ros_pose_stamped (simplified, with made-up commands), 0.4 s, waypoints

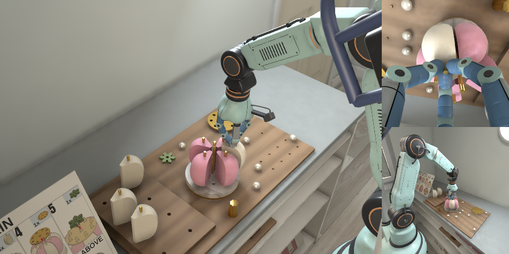R 411 -8 167, 0 0 -100, 27 96 0, 2, tips 0 -10 146, 9 5 146, -6 4 146. Base. Camera -87 742 970, 50 -58 -65, -75 -67 2
pose: {position: {x: 0.4107, y: -0.0084, z: 0.1668}, orientation: {x: 0.138, y: 0.990, z: 0.001, w: 0.001}}
gripper: {position: 0.0022}
thumb: {thumb_x: 0.0000, thumb_y: -0.0100, thumb_z: 0.1458}
index: {index_x: 0.0088, index_y: 0.0049, index_z: 0.1461}
middle: {middle_x: -0.0063, middle_y: 0.0037, middle_z: 0.1464}
base: {forward: 0.0000, left: 0.0000, turn_left: 0.000}

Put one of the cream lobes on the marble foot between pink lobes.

pose: {position: {x: 0.4137, y: -0.0051, z: 0.1644}, orientation: {x: 0.132, y: 0.991, z: -0.002, w: -0.006}}
gripper: {position: 0.0000}
thumb: {thumb_x: 0.0000, thumb_y: 0.0020, thumb_z: 0.1390}
index: {index_x: -0.0065, index_y: -0.0057, index_z: 0.1361}
middle: {middle_x: 0.0085, middle_y: -0.0042, middle_z: 0.1372}
